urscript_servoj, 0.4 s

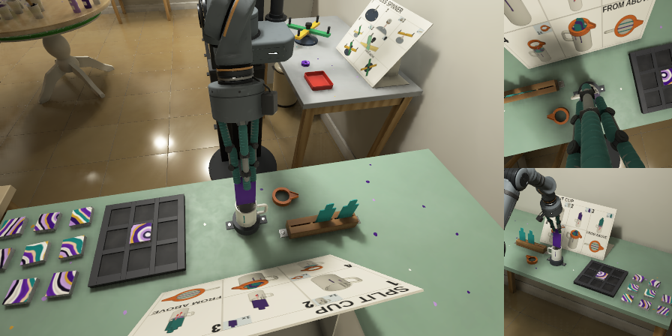R joints 32 -31 32 92 -9 39 -42, 700 -90 1013, 38 0 -93, 46 -87 19, 24. Torso joints 787. Camera 1018 -137 1427, -63 12 -76, 19 98 0
servoj([0.5590, -0.5406, 0.5626, 1.6060, -0.1580, 0.6792, -0.7288])
rq_move(207)
set_torso([0.787])

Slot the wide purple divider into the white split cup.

servoj([0.5665, -0.5532, 0.6005, 1.6474, -0.1387, 0.5828, -0.6950])
rq_move(219)
